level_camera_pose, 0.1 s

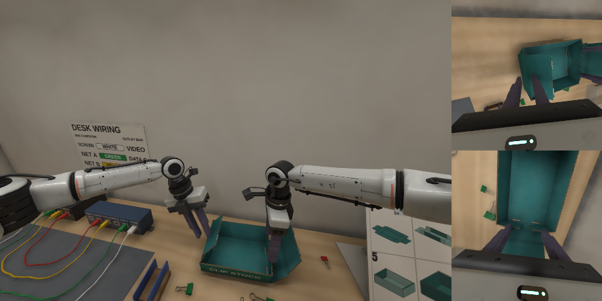R 145 455 350, 1 100 1, 16 -1 99, 81. L -76 447 383, 32 95 -5, 93 -32 -16, 27. Base. Camera 535, 0 35 94, 100 0 0
R536614338501600501516499599081 L481612346532595495593468484027 B500500500

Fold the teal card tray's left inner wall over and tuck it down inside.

R536618337500600500516500599041 L481612346532594495593467484028
